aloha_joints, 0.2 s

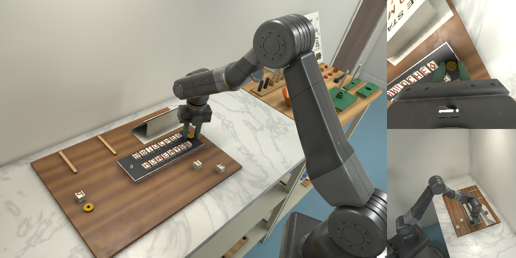R joints 25 55 72 0 53 -149, 560 -300 867, 0 1 -100, -83 -56 0, 31. Torso joints 478. Base. Camera 353 530 1588, 18 -76 -63, -93 -34 14
[0.430, 0.952, 1.263, 0.004, 0.930, -2.596, 0.28, 0.478, 0.000, 0.000, 0.000]

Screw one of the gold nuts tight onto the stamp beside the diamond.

[0.430, 0.953, 1.261, 0.004, 0.934, -2.761, 0.00, 0.478, 0.000, 0.000, 0.000]
